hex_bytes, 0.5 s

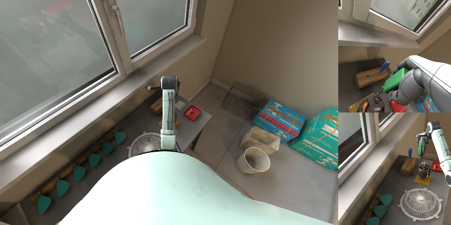R -4 673 586, 0 100 0, 12 0 99, 35, tips 14 28 148, 32 80 150, 10 85 150, -14 52 67. Base. Head -8 56. Camera 935, 0 83 56, 100 0 0

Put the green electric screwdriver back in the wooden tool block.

8037FA73F7F780A689D25800800800800800800800800800800800800800800800800800
